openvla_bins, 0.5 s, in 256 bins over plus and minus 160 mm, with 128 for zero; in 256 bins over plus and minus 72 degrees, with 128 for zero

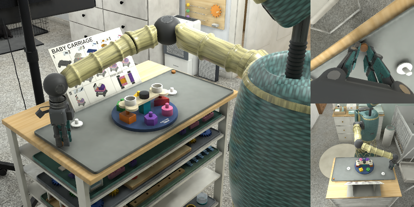R -350 138 1527, 2 88 47, 4 -47 88, 20. Base. Camera 871, -2 -88 -47

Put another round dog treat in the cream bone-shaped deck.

135 65 100 128 128 128 40 128 128 128
